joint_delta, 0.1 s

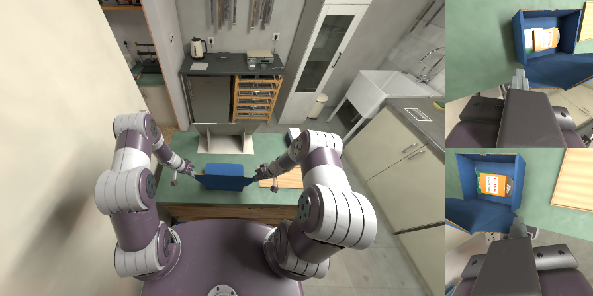R joints 14 13 70 79 59 28 -82, 402 -181 1035, 15 37 -92, 25 -91 -33, 0. L joints 9 36 33 98 70 25 -96, 429 159 1033, 11 -39 -92, -35 -88 33, 0. Torso joints 922. Base. Head 0 52. Camera 19 0 1791, 62 0 -79, 0 -100 0

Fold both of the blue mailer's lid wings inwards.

R476459562463599478455500 L479456575463633490416501 B500500500
